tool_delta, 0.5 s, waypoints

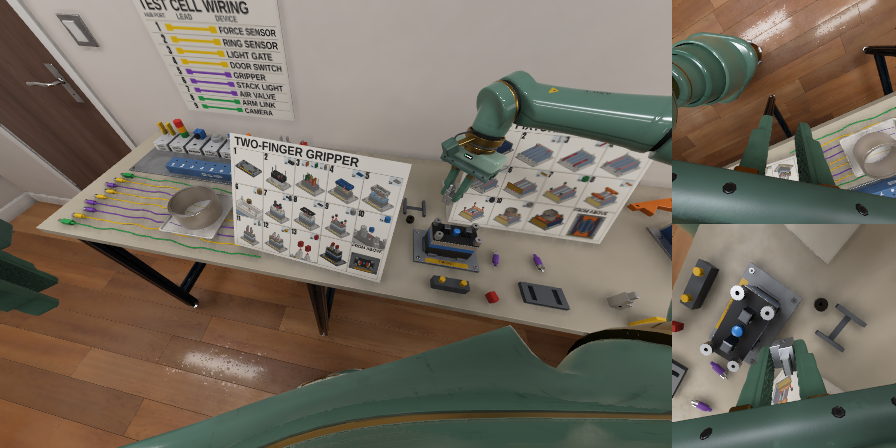R 284 392 394, -8 99 -11, -59 4 81, 22. L -348 257 95, 0 100 0, -62 0 79, 25. Base. Camera 553, 0 80 61, 100 0 0

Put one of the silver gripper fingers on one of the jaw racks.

R504431504509507440478 L500500500 B500500500
